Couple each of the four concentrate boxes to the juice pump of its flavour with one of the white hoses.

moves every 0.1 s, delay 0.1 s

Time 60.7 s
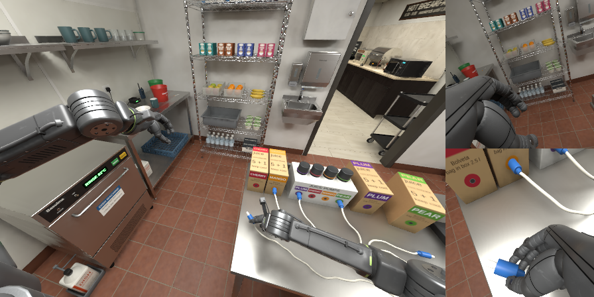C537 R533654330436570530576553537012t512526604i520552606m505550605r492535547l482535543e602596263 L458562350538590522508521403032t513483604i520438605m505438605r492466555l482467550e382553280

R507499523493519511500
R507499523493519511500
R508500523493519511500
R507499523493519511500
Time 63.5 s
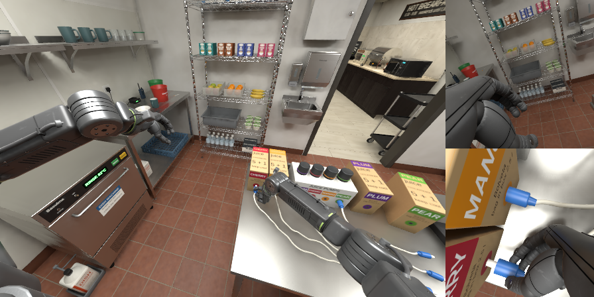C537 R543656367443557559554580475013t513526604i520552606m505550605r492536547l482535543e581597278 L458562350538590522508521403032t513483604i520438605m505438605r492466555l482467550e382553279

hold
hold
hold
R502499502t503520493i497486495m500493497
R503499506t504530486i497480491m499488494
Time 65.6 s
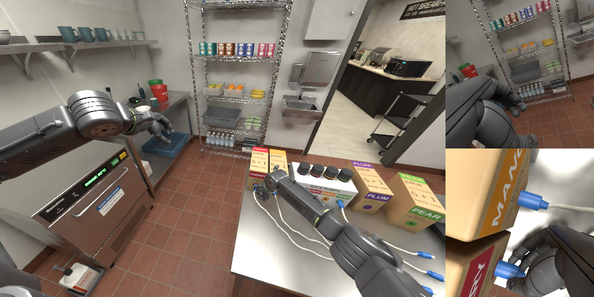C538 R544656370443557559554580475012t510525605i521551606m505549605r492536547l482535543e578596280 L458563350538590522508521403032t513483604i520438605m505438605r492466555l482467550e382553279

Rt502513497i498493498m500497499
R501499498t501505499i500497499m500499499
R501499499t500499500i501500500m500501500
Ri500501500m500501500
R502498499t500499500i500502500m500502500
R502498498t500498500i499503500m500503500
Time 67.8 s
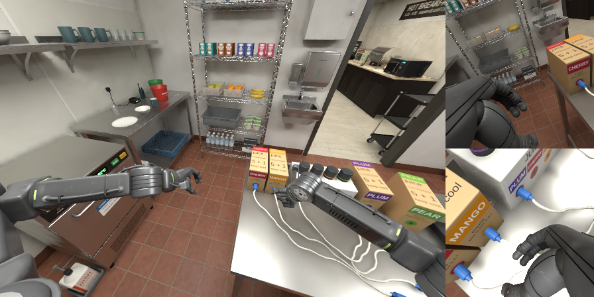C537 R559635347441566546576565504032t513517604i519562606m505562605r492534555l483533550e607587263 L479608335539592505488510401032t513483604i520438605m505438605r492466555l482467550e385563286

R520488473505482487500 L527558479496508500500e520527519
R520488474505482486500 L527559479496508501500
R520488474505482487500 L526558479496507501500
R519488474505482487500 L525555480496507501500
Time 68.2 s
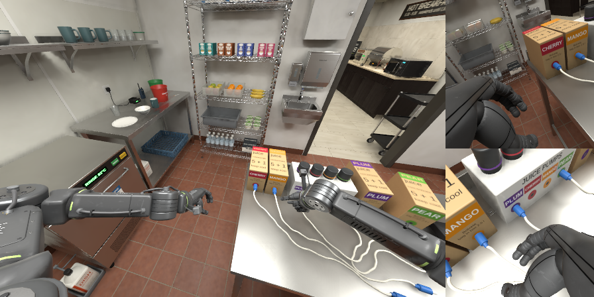C537 R566631338443573538582551524032t513517604i519562606m505562605r492534555l483533550e615582255 L488629328539592496479505402032t513483604i520438605m505438605r492466555l482467550e391573292

R519488474505482487500 L523551481497506500500
R519488474505482486500 L520544484497506500500
R519488473505482486500 L516537486498505500500
R519488473505482486500 L510524491
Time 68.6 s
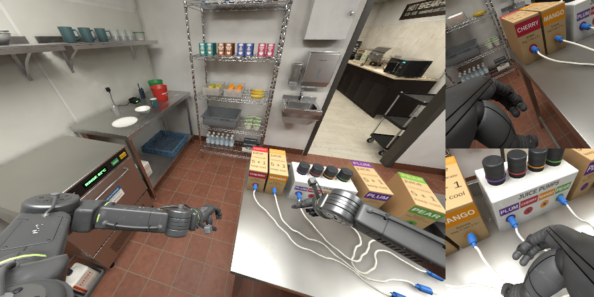C537 R573628329448580531582536545032t513517604i519562606m505562605r492534555l483533550e621578246 L495646322538592490471501404032t513483604i520438605m505438605r492466555l482467550e399584295

R519488473505482487500 L505512495
R519488474505482487500
R519488474505482487500
R519488474505482487500
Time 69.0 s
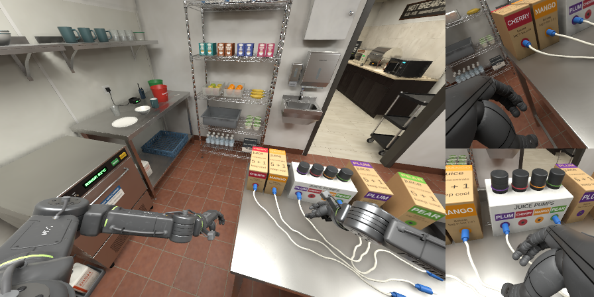C537 R580624320455586526575520563032t513517604i519562606m505562605r492534555l483533550e626572235 L497651320537592488469501405032t513483604i520438605m505438605r492466555l482467550e401588296

R519488473505482487500
R518489474505483487500
R516489476505484488500
R511492483503489491500
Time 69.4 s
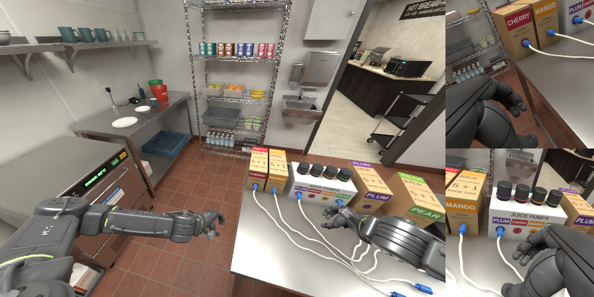C537 R586620311464590523562505578032t513517604i519562606m505562605r492534555l483533550e628566222 L497651320537592488469501405032t513483604i520438605m505438605r492466555l482467550e401588296

hold
hold
hold
hold
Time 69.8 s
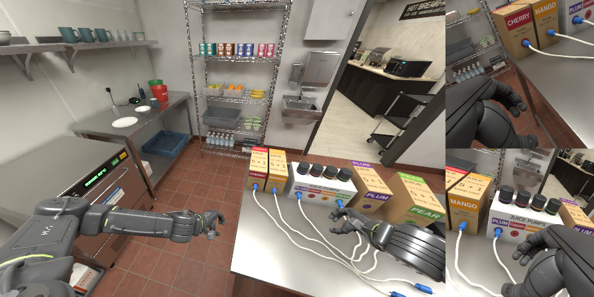C537 R589619308468592522556500583032t513517604i519562606m505562605r492534555l483533550e629563216 L497651320537592489469501405032t513483604i520438605m505438605r492466555l482467550e402588296

hold
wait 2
R499500499 L498500499
hold
hold
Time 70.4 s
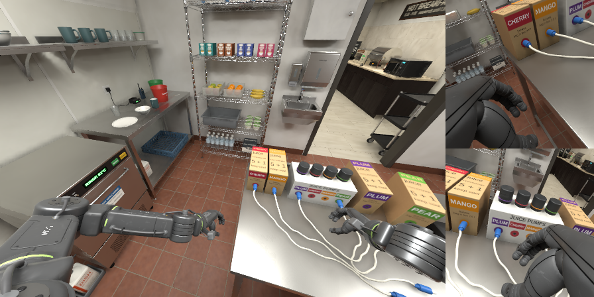C537 R589619308468592522556500583032t513517604i519562606m505562605r492534555l483533550e629563216 L497651320537592489469501405032t513483604i520438605m505438605r492466555l482467550e401588296

hold
hold
R499499499 B500497500
B500492500
B500486500
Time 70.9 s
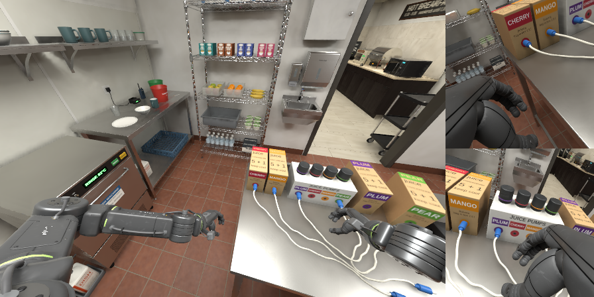C537 R589619308468592522556500583032t513517604i519562606m505562605r492534555l483533550e629563216 L497651320538592488469501405032t513483604i520438605m505438605r492466555l482467550e402588296

R502500498 B500480500
L502499499500500501500 B500473500
B500468501
B500463501
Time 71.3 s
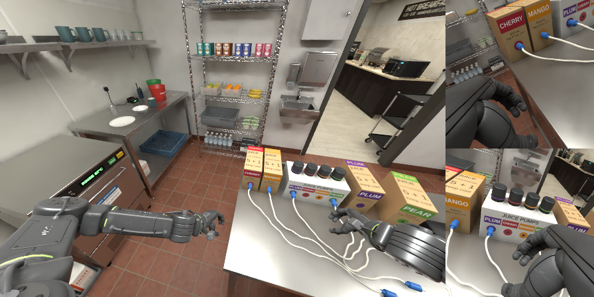C537 R589619308468592522556500583032t513517604i519562606m505562605r492534555l483533550e630563216 L497651320538592488469500405032t513483604i520438605m505438605r492466555l482467550e402588296

B500458500
B500453500
B500448500
B500445501
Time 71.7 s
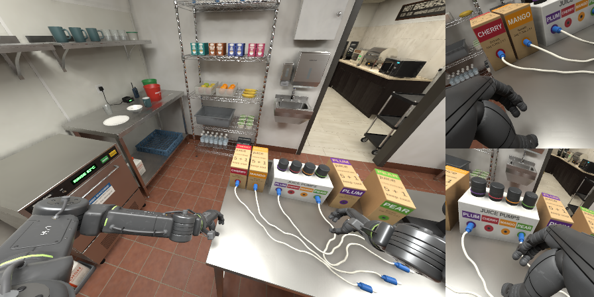C537 R589619308468592522556500583032t513517604i519562606m505562605r492534555l483533550e630563216 L497651320537592488469500405032t513483604i520438605m505438605r492466555l482467550e402588296

B500442501
B500439500
B500436500
B500434501
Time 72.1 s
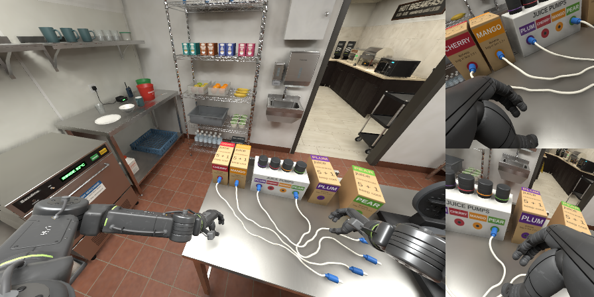C537 R589619308468592522556500583032t513517604i519562606m505562605r492534555l483533550e629563216 L497651320537592488469500405032t513483604i520438605m505438605r492466555l482467550e402588296

B500433501
B500433501
B500433500
B500433500
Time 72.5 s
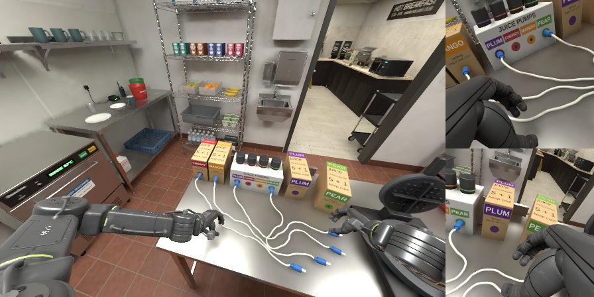C537 R589619308468592522556500583032t513517604i519562606m505562605r492534555l483533550e629563216 L497651321537592488469500405032t513483604i520438605m505438605r492466555l482467550e401588296

B500434501
B500436501
B500438500
B500440500
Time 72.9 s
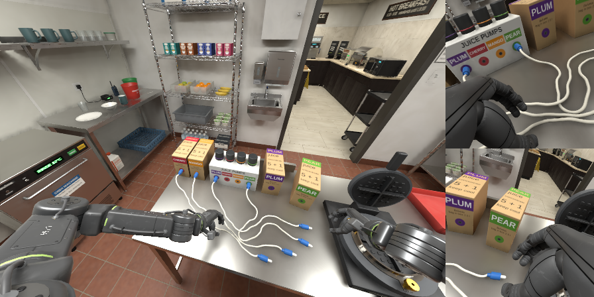C537 R589619308468592522556500583032t513517604i519562606m505562605r492534555l483533550e628563216 L497651321537592488469500405032t513483604i520438605m505438605r492466555l482467550e401588296

B500443501
B500447501
B500452500
B500456500
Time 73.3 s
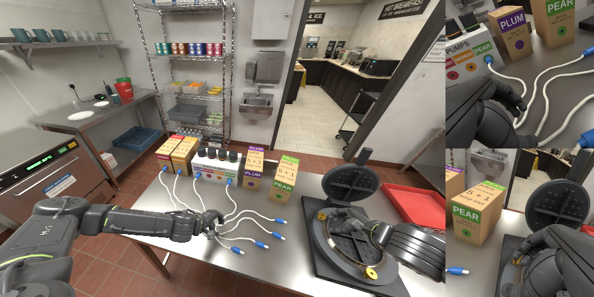C537 R589619308468592522556500583032t513517604i519562606m505562605r492534555l483533550e628563216 L497651321537592488469500405032t513483604i520438605m505438605r492466555l482467550e401588296

B500461501
B500466501
B500472500
B500478500
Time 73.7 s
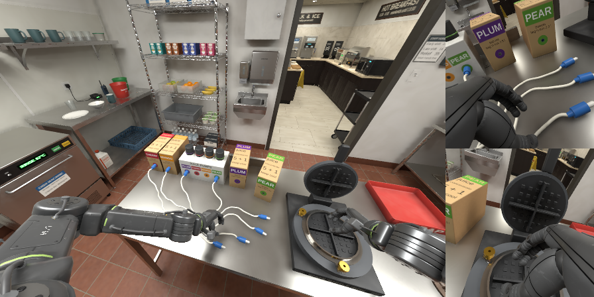C537 R588619308468592522556500583032t513517604i519562606m505562605r492534555l483533550e628563216 L497651321537592488469500405032t513483604i520438605m505438605r492466555l482467550e401588296

B500484500
B500489500
hold
hold
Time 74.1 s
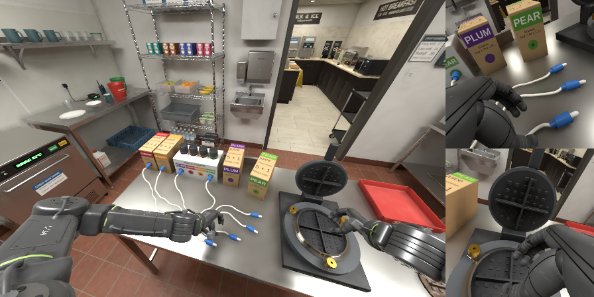C537 R588619308468592522556500583032t513517604i519562606m505562605r492534555l483533550e628563216 L496651321537592488469500405032t513483604i520438605m505438605r492466555l482467550e401588296

hold
hold
hold
hold
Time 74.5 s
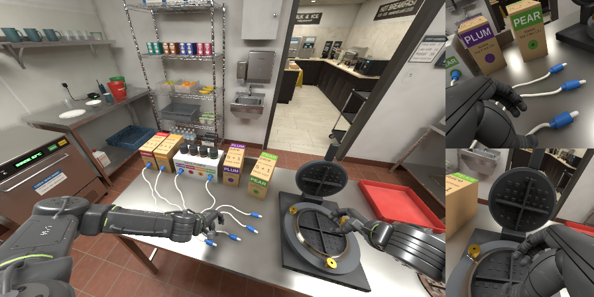C537 R589619308468592522556500583032t513517604i519562606m505562605r492534555l483533550e629563216 L497651320537592488469500405032t513483604i520438605m505438605r492466555l482467550e402588296

L508507499500502500500
L516516499500503500500
L523524499500504500500
L525527499500504500500
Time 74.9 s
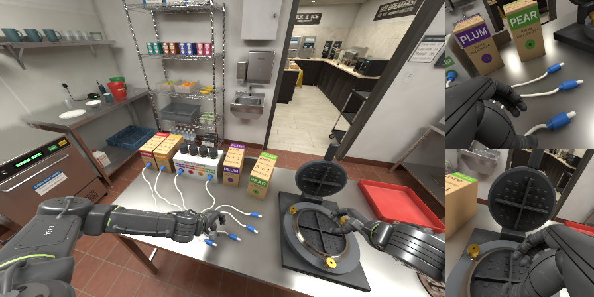C537 R589619308468592522556500583032t513517604i519562606m505562605r492534555l483533550e629563216 L499653321537592488468500405032t513483604i520438605m505438605r492466555l482467550e403590297

L522526497
L516523496
L511519495
L508516495
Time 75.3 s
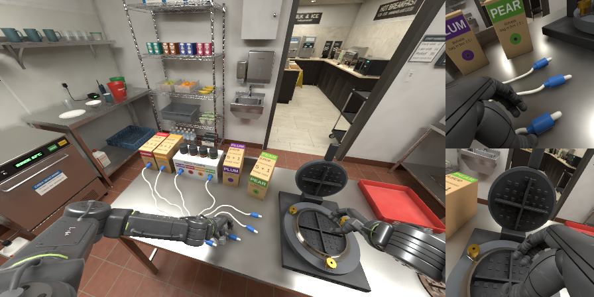C537 R589619308468592522556500583032t513517604i519562606m505562605r492534555l483533550e629563216 L507662320536592486465500407032t513483604i520438605m505438605r492466555l482467550e411596298

L505510497
hold
hold
Lm500499501
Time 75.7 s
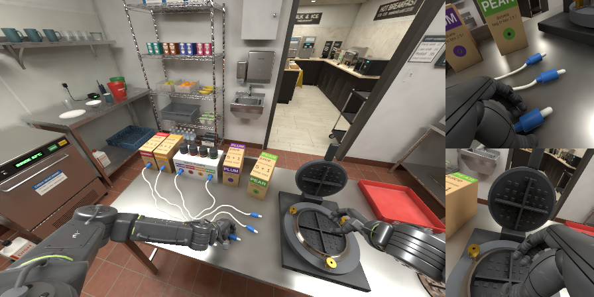C537 R589619308468592522556500583032t513517604i519562606m505562605r492534555l483533550e629563216 L509666319536592486465500406032t513483604i520438605m505439604r492466555l482467550e414600298

L499501499
hold
Lt500495500i500505500m500504501
Lt500489500i500511500m500509501
Lt500489500i500511500m500511501
Lt500494500i500505500m500506500
